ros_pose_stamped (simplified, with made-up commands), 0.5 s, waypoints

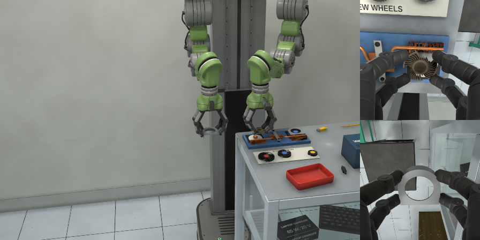R 491 -198 73, 0 0 -100, -7 100 0, 38, tips 19 -28 146, 18 26 146, -18 32 146, -18 -34 146. L 485 -15 65, 2 0 -100, 8 -100 0, 29, tips 19 23 146, 18 -22 146, -18 -21 146, -18 21 146. Base. Camera 1938 -342 836, -90 2 -44, 5 100 -5
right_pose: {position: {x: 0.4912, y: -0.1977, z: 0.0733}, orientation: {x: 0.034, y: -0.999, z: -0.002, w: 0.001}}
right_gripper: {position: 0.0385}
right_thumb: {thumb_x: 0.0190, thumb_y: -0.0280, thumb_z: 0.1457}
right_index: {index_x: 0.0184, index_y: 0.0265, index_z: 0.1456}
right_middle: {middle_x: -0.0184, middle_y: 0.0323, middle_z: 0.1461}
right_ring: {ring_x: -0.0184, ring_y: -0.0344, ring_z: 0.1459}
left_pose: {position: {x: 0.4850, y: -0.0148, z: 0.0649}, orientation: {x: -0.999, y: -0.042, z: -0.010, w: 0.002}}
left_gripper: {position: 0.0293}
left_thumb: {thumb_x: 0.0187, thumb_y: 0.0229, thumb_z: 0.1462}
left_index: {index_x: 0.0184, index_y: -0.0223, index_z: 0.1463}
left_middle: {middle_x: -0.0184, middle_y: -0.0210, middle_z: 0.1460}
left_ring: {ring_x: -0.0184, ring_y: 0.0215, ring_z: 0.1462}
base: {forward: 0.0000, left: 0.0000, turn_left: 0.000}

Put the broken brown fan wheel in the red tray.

right_pose: {position: {x: 0.4922, y: -0.1976, z: 0.0729}, orientation: {x: 0.034, y: -0.999, z: -0.002, w: 0.002}}
right_gripper: {position: 0.0236}
right_thumb: {thumb_x: 0.0180, thumb_y: -0.0049, thumb_z: 0.1377}
right_index: {index_x: 0.0204, index_y: -0.0070, index_z: 0.1316}
right_middle: {middle_x: -0.0164, middle_y: -0.0067, middle_z: 0.1301}
right_ring: {ring_x: -0.0164, ring_y: 0.0026, ring_z: 0.1319}
left_pose: {position: {x: 0.5928, y: 0.0304, z: 0.0654}, orientation: {x: -0.995, y: -0.080, z: -0.051, w: 0.010}}
left_gripper: {position: 0.0137}
left_thumb: {thumb_x: 0.0187, thumb_y: 0.0123, thumb_z: 0.1432}
left_index: {index_x: 0.0184, index_y: -0.0060, index_z: 0.1409}
left_middle: {middle_x: -0.0184, middle_y: -0.0065, middle_z: 0.1415}
left_ring: {ring_x: -0.0184, ring_y: 0.0057, ring_z: 0.1407}
